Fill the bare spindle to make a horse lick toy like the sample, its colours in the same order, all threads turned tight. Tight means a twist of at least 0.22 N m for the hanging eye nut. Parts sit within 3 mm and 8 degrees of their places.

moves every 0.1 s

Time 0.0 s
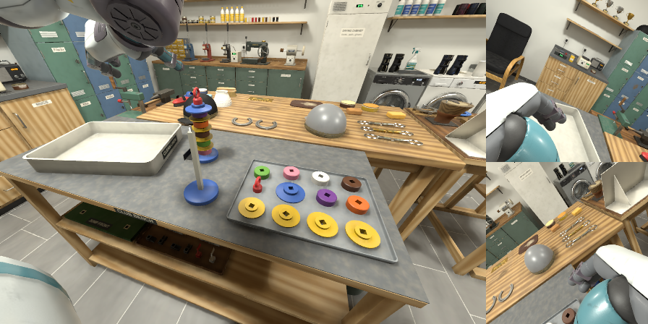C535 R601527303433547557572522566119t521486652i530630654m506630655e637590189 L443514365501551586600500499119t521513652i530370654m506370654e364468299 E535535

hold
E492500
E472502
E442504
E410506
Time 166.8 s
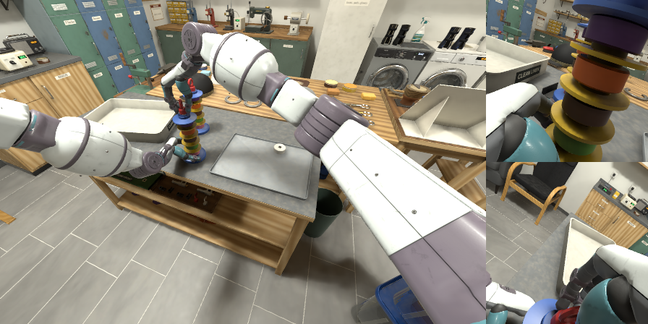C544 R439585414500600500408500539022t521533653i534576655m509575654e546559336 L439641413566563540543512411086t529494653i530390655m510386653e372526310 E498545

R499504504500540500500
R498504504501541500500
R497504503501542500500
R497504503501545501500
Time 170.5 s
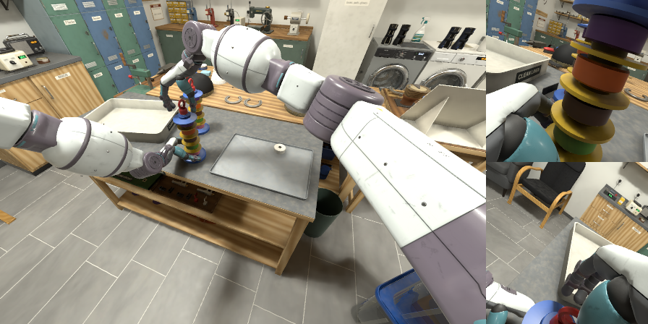C544 R438584414500600501404500528076t521509653i534606655m509605654e547548337 L439641413566563541544512411086t530494653i530390655m510386653e373526310 E498545

R490490506
R486492508t500501500
R485495508
R487499504
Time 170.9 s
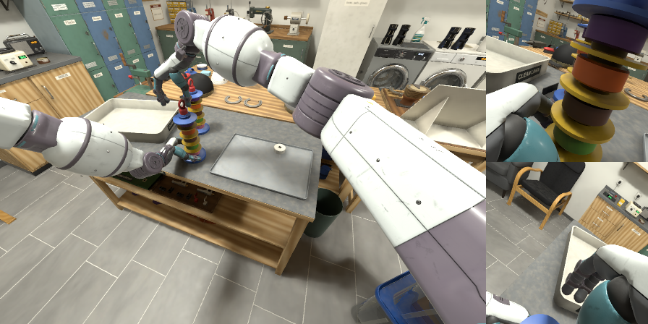C544 R434580416500600501404500528077t521509653i534607655m509606654e540545337 L439641413566563541544512411086t530494653i530390655m510386653e373526311 E498545

R489502498
R489503498
R487504499
R485504501e488494500
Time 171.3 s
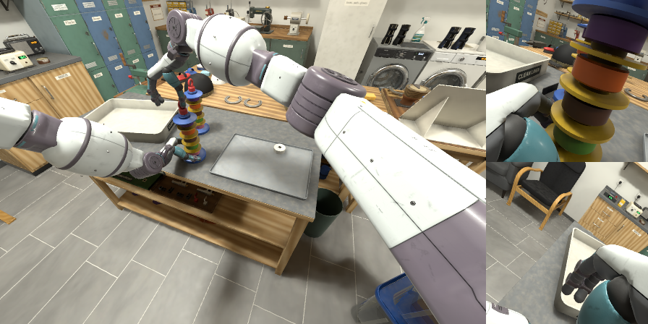C544 R429579414500600501404500528078t520508653i534607655m509606654e536544337 L439641413566563541544512411086t530494653i530390655m510386653e372526311 E498545

R484504503e486491499
R485503507t502505501e484491498
R487502510t501507501e482490498
R491504512t500507500e482493498
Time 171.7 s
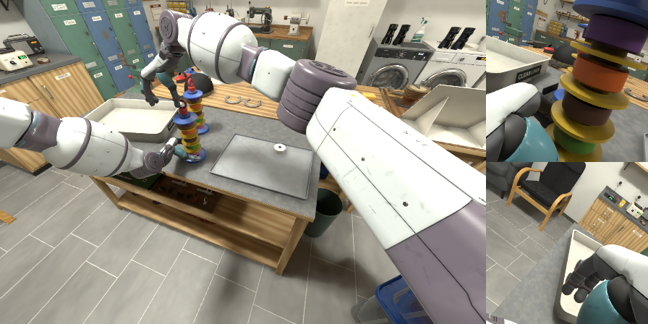C544 R423579415500600500404500528079t523507653i534607655m509606654e530540336 L439641413566563541544512411086t530494653i530390655m510386653e373526311 E498545

R495503514t499506500e484492498
R498503515t498504500e486493497
R502503515t497501500e489494498
R505504513t496499500e494496500
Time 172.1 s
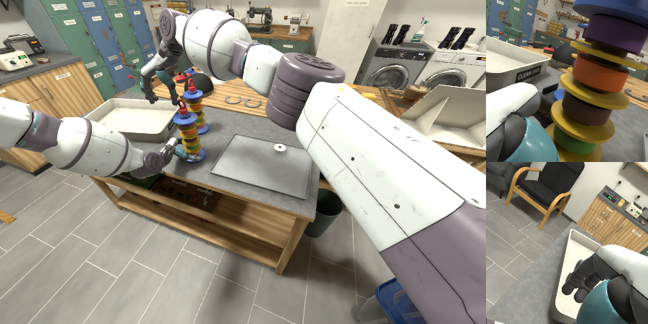C544 R422579420500600500404500528072t524514654i534607655m509606654e524538335 L439641413566563541544512411086t530494653i530390655m510386653e373526311 E498545

R508504512t496497500
R510504509t496495500
R512504507t497493499e512498503
R513504504t499492499e516496504
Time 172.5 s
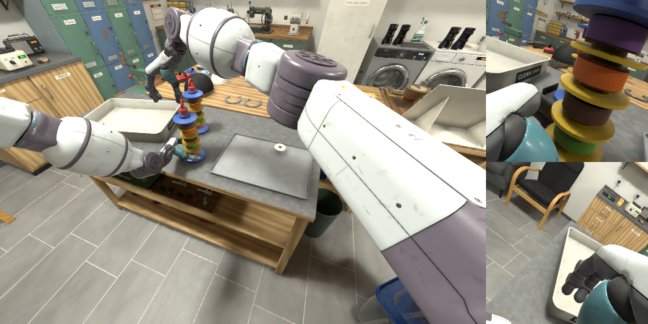C544 R426579422500600501404500528071t519515653i534607655m509606654e526536335 L440641413566563541544512411086t530494653i530390655m510386653e373526310 E498545

R512503500t500491499e520496504
R510504497t501492500e521498504
R508504494t502492500e521499504
R504505492t503493500
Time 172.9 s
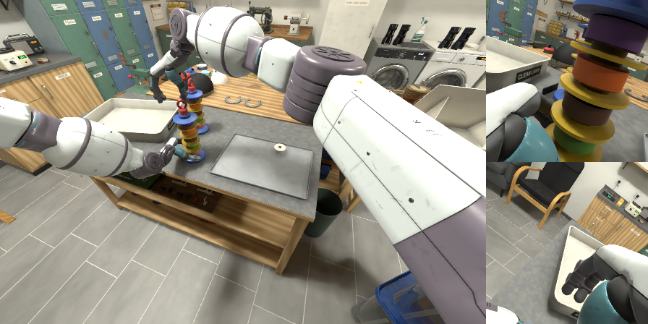C544 R430579420500600501404500528077t518509653i534607655m509606654e534535336 L439641413566563541544512411086t530494653i530390655m510386653e373526310 E498545

R501503492t504495500
R498504492t505497500
R494504492t506499501
R491504493t507501501
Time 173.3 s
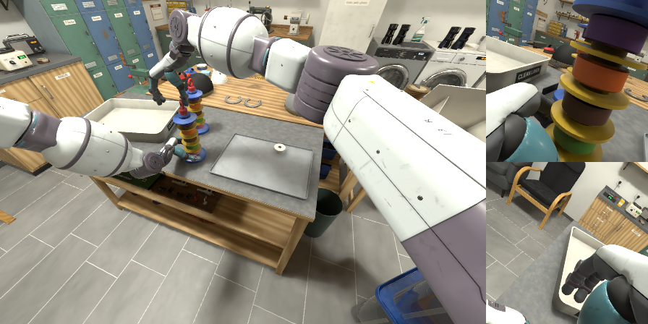C544 R430579416500600501404500528082t518504653i534607655m509606654e538535337 L439641413566563541544512411086t530494653i530390655m510386653e372526310 E498545

R489503496499500500500t507503501
R487503499t506505501
R485503502t504507501
R486503505t503509500
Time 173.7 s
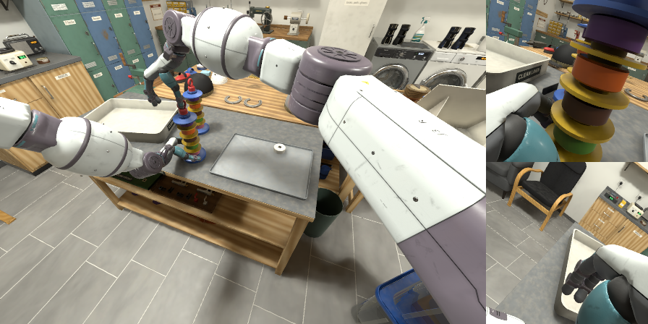C544 R426579414500600501404500528084t525502653i534607655m509606654e534535337 L439641413566563541544512411086t530494653i530390655m510386653e372526310 E498545

R488504509t500510500
R491504511t498509500
R494504513t496506500
R498504514t495503500
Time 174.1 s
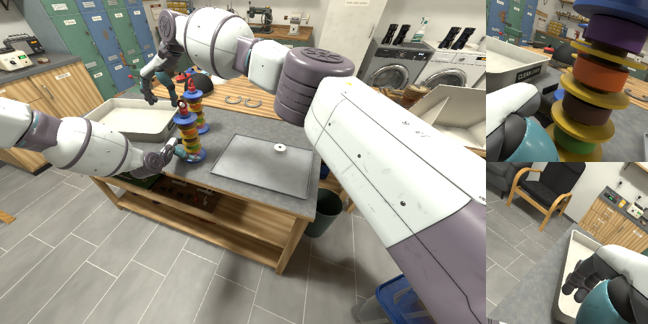C544 R422579417500600500404500528073t527513653i534607655m509606654e527536335 L439641413566563541544512411086t530494653i530390655m510386653e373526311 E498545

R502504514t495501500
R505504513t495498500
R508503512t496496500
R510503508t497494500
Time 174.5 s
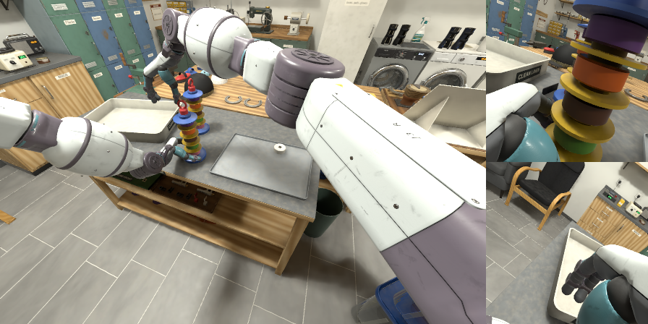C544 R424579421500600500404500528072t521514653i534607655m509606654e524536335 L439641413566563541544512411086t530494653i530390655m510386653e373526311 E498545

R511503505t500495500
R511504503t501497500e515498504
R509503500
R508503498
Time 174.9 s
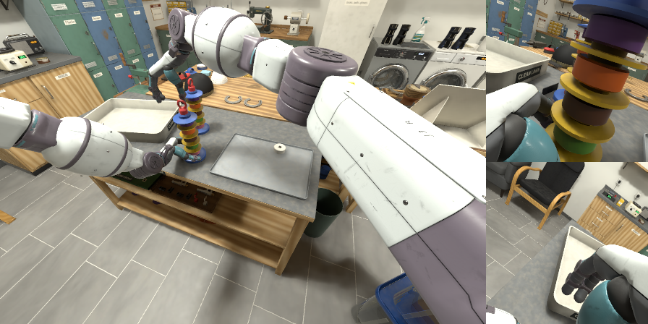C544 R429579421500600501404500528077t521509653i534607655m509606654e530535336 L439641413566563541544512411086t530494653i530390655m510386653e373526310 E498545

R506504496t501500500
R504504497
hold
R499503502t504498500
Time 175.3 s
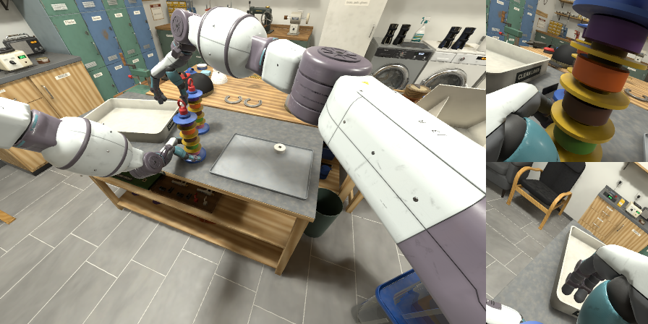C544 R431579419500600501404500527075t519511653i534607655m509606654e535536337 L439641413566563541544512411086t530494653i530390655m510386653e372526310 E498545

Rt504497500
Rt505497500
R499503499
R499503494t506497500
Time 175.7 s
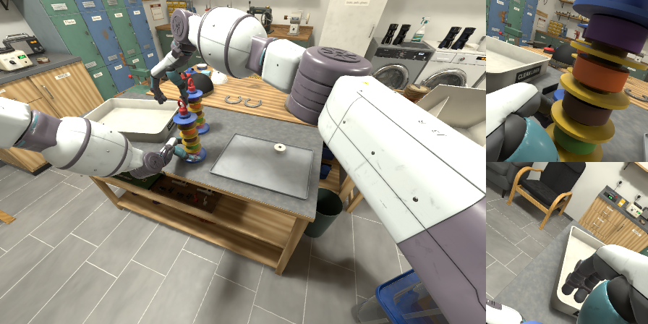C544 R431579418500600501404500527076t519510653i534607655m509606654e536536337 L439641413566563541544512411086t530494653i530390655m510386653e373526310 E498545

R497503492
R493503493
R493503496t506501500
hold
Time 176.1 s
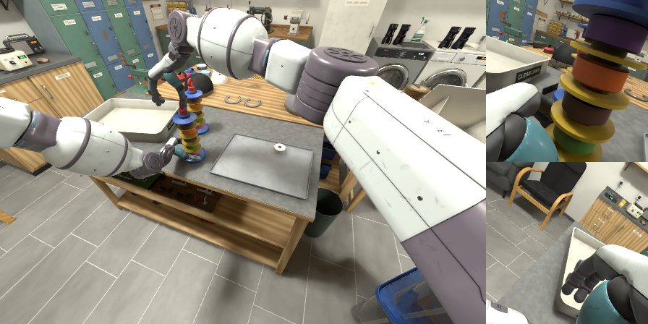C544 R430579415500600501404500527081t522505653i534607655m509606654e538536337 L439641413566563541544512411086t530494653i530390655m510386653e372526310 E498545

Rt504504501
Rt503505501
Rt502506501
R494502502t502506500
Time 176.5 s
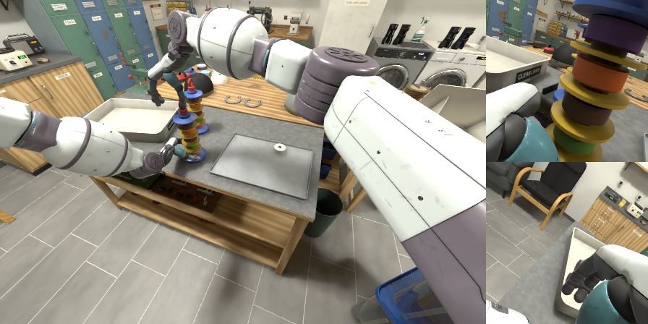C544 R429579415500600501404500528080t523506653i534607655m509606654e538536337 L439641413566563541544512411086t530494653i530390655m510386653e372526310 E498545

R489502500t501506500
R486502501t501506500
R485502503t501507500
R486502507t500507500
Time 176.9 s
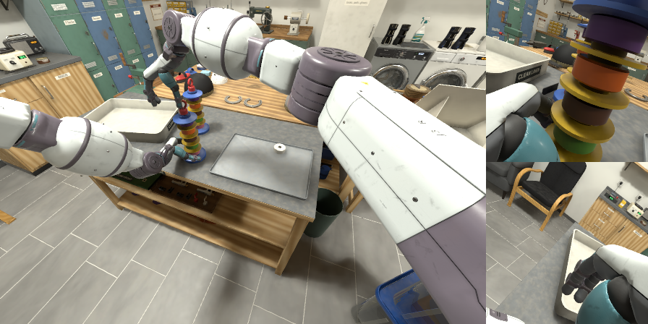C544 R425579414500600500404500528078t525508653i534607655m509606654e534536337 L439641413566563541544512411086t530494653i530390655m510386653e373526311 E498545

R489503511t498506500
R492504513t497504500
R496504514t496502500
R499504515t495500500
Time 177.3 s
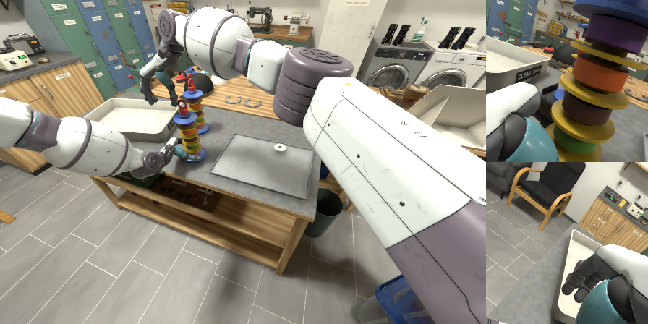C544 R422579417500600500404500528073t525513653i534607655m509606654e526536335 L439641413566563541544512411086t530494653i530390655m510386653e373526311 E498545

R503504515t495498500
R505504512t496496500
R508503511t497495500
R510503508t499495500
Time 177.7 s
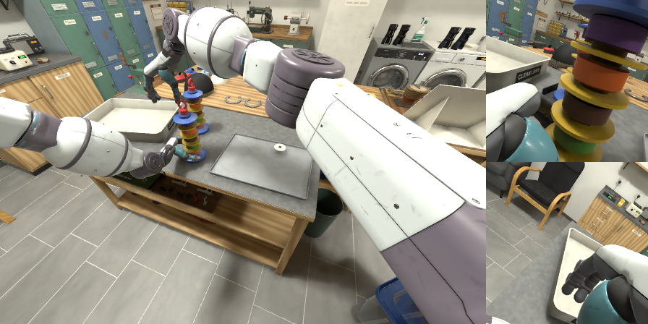C544 R424579421500600500404500528073t520513653i534607655m509606654e524536335 L440641413566563541544512411086t530494653i530390655m510386653e373526311 E498545

R511503505t501497500
R511504502t502498500
R509503499
R508503497
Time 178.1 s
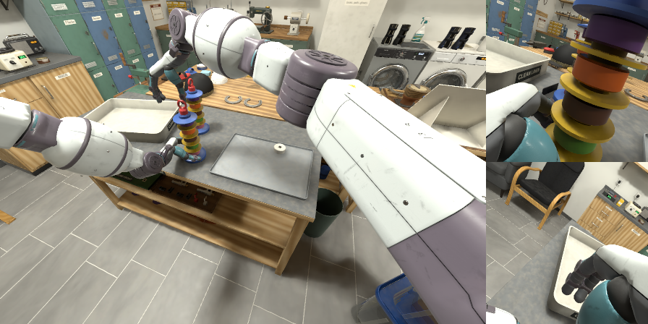C544 R429579421500600501404500528077t521509653i534607655m509606654e530537336 L439641413566563541544512411086t530494653i530390655m510386653e373526310 E498545

R505503494
R502504493
R499504491t503499500
R496503492t505498500
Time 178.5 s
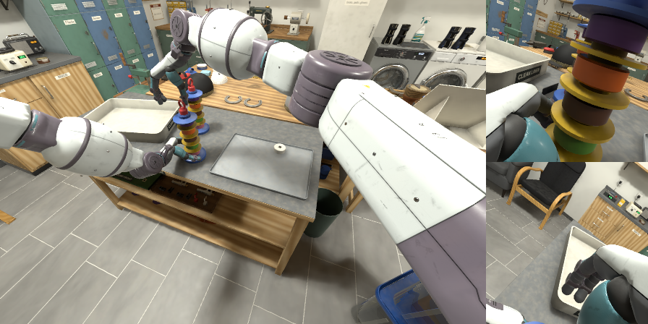C544 R431579417500600501404500527077t517509653i534607655m509606654e537537337 L439641413566563541544512411086t530494653i530390655m510386653e373526310 E498545

R492503493t506499500
R492502496t507501500
Rt507503501
R496502502t506505501
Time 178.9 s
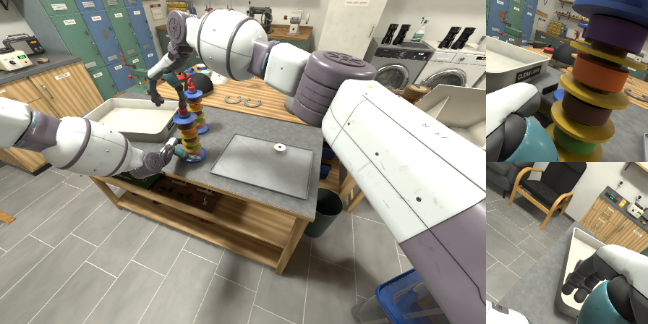C544 R429579415500600501404500527081t520505653i534607655m509606654e538537337 L439641413566563541544512411086t530494653i530390655m510386653e373526310 E498545

hold
Rt504506500
R493502502t503506500
R489502501t502506500
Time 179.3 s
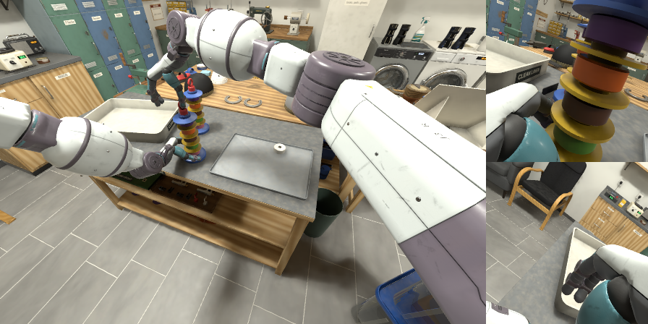C544 R429579415500600501404500528079t523507653i534607655m509606654e537537337 L439641413566563541544512411086t530494653i530390655m510386653e372526310 E498545

R486502502t502507500e487495499
R485502505
R487502509t499507500
R489503511t497505500
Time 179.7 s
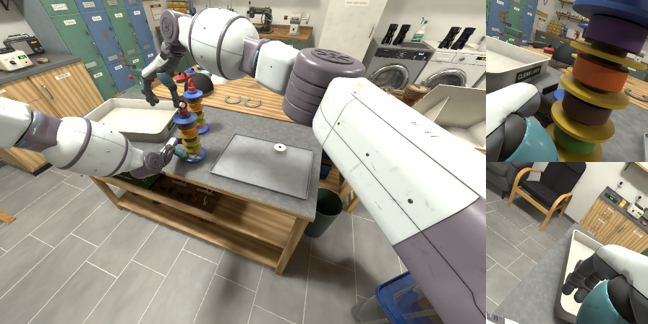C544 R424579415500600500404500528075t526511653i534607655m509606654e531536336 L439641413566563541544512411085t530494653i530390655m510386653e373526311 E498545

R493503513t496503500
R497503515t495500500
R501504515t495498500
R503504513t496496500
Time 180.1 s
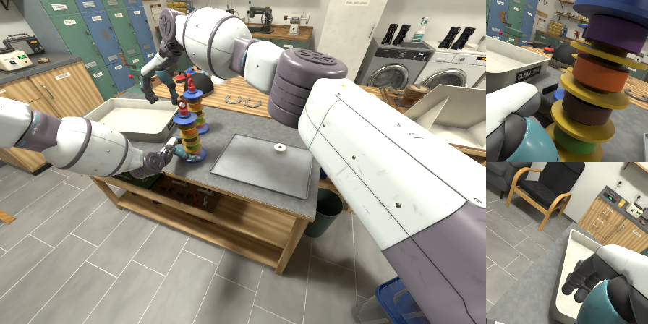C544 R422579419500600500404500528071t522515653i534607655m509606654e524536335 L439641413566563541544512411086t530494653i530390655m510386653e373526311 E498545

R506504511t498495500
R509503510
R510503507t501497500
R511503504
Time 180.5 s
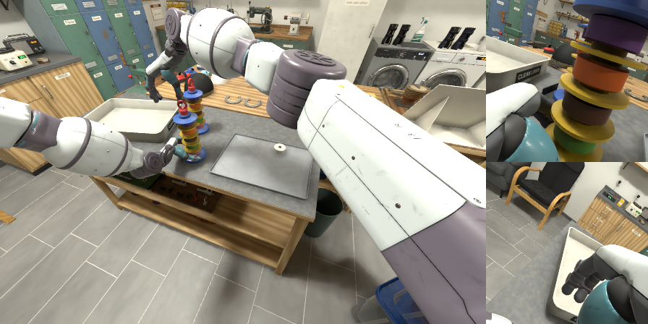C544 R426579422500600501404500528076t520510653i534607655m509606654e525536335 L439641413566563541544512411086t530494653i530390655m510386653e373526311 E498545

R510503501t501499500
R509503498
R507503496
R505504494
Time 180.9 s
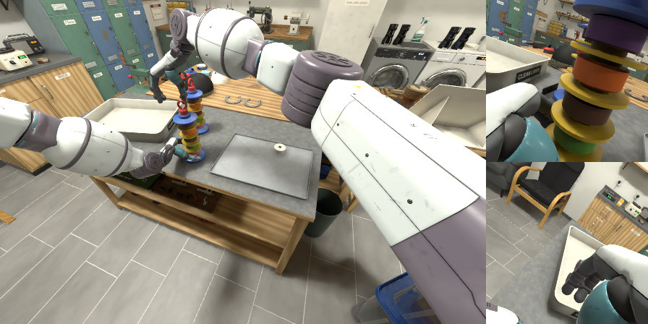C544 R430579420500600501404500528075t519511653i534607655m509606654e533537336 L439641413566563541544512411086t530494653i530390655m510386653e373526310 E498545

R501504492e514498502
R498504491t504497500
R494503492t506497500
R491503493t507499501
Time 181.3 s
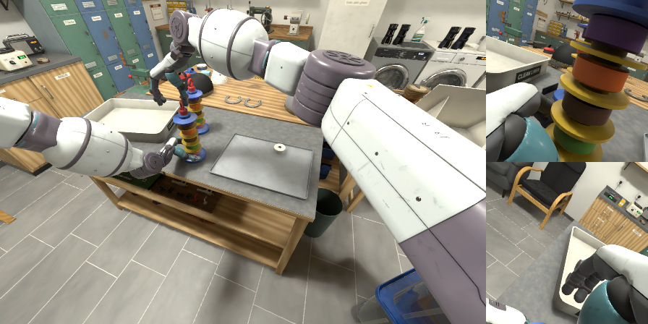C544 R431580417500600501404500527078t517508653i534607655m509606654e537537337 L439641413566563541544512411086t530494653i530390655m510386653e372526310 E498545

R488502496t508501501
R486502499
R485503502t506506501
R485503505t504508500
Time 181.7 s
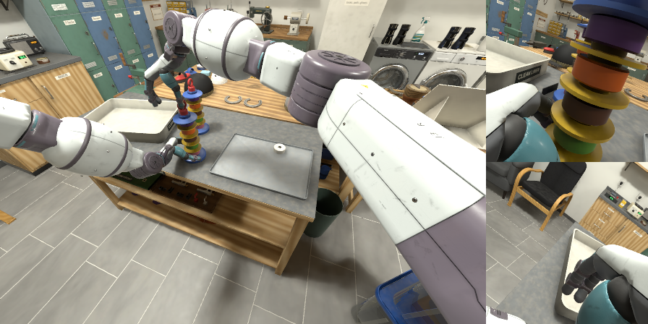C544 R426579414500600500404500528083t524503653i534607655m509606654e534537337 L439641413566563541544512411086t530494653i530390655m510386653e372526311 E498545

R487503509t501509500
R490503512t498508500
R494503514t496505500
R498504515t495502500
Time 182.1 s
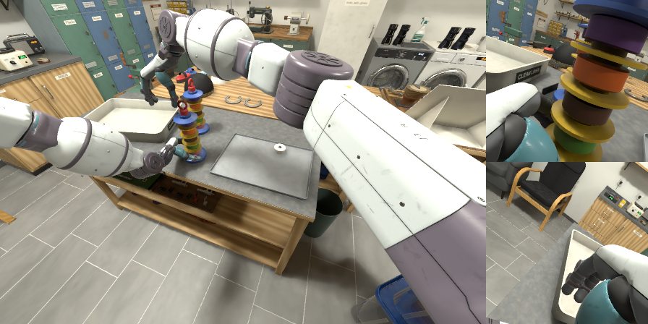C544 R422579417500600500404500528074t528512653i534607655m509606654e527537336 L440641413566563541544512411086t530494653i530390655m510386653e373526311 E498545

R501504514t494501500
R504504513t495498500
R507503511t496496500
R509503509t497495500
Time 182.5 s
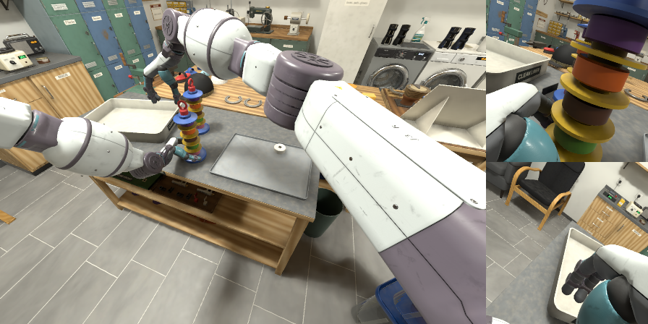C544 R424579421500600500404500528073t521513653i534607655m509606654e523537335 L440641413566563541544512411086t530494653i530390655m510386653e373526311 E498545

R510503506t500496500
R511504504
R510504500e518498504
R509503498
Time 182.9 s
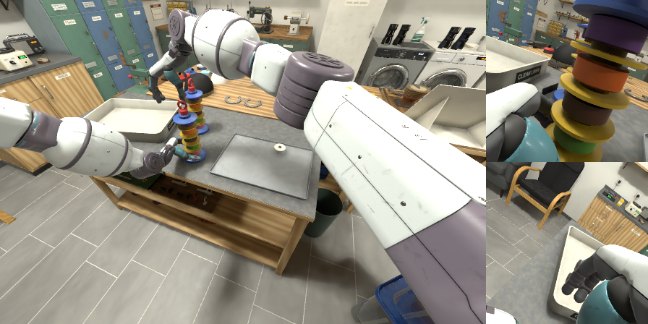C544 R429580421500600501404500528077t521509653i534607655m509606654e529537336 L439641413566563541544512411086t530494653i530390655m510386653e373526311 E498545

R506502495t501500500
R504504493
R500504492t503499500
R498504492t505498500
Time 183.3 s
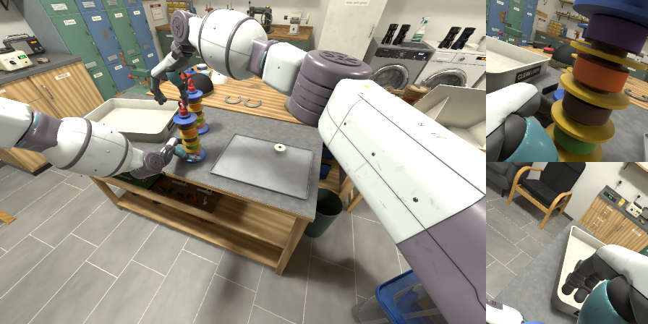C544 R431580418500600501404500528075t517511653i534607655m509606654e536537337 L439641413566563541544512411086t530494653i530390655m510386653e373526310 E498545

R496503495t506498500
Rt507499500
Rt507501501
Rt507502501
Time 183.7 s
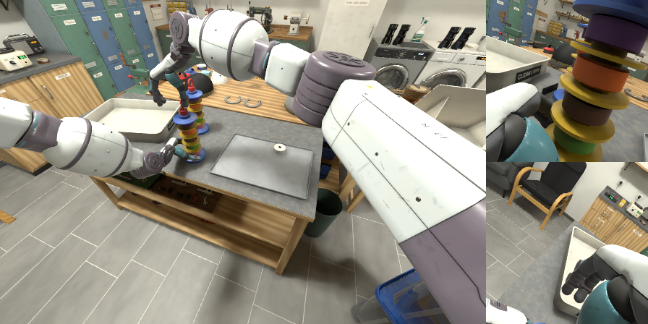C544 R430580416500600501404500527080t519507653i534607655m509606654e538537337 L439641413566563541544512411086t530494653i530390655m510386653e373526311 E498545

Rt506503501
R496503500t505504500
R495503499t504504500
R494503499t504505500
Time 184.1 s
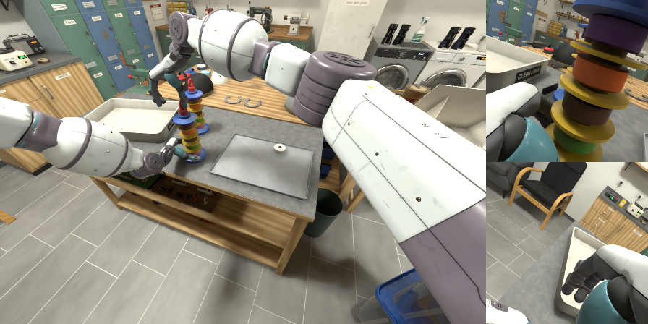C544 R430580415500600501404500527079t522507653i534607655m509606654e538537337 L439641413566563541544512411086t530494653i530390655m510386653e373526311 E498545

R493502499
R491502499t503505500
R491502501t502506500
R491503502
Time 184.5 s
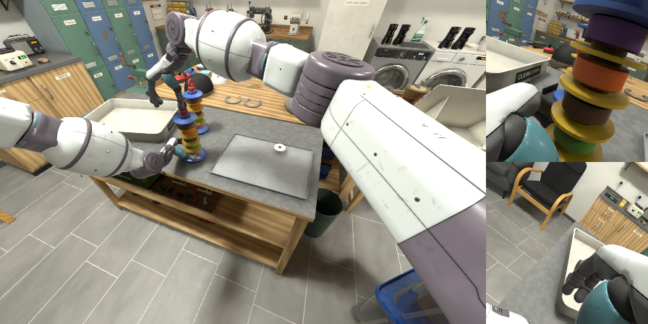C544 R428580414500600501404500528078t525508653i534607655m509606654e537537337 L439641413566563541544512411086t530494653i530390655m510386653e373526311 E498545

R492503503t500506500
R492503504t499506500
R492503505t498505500
R492503506t497504500
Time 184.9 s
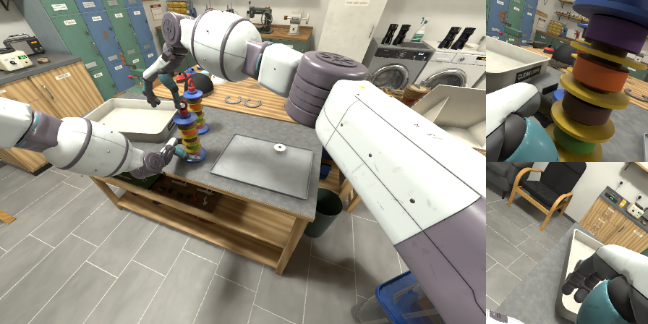C544 R425580414500600500404500528075t525511653i534607655m509606654e534537337 L439641413566563541544512411086t530494653i530390655m510386653e373526311 E498545

R493503507t496503500
R494503507t495502500
R495504508t495501500
R496504509t495500500
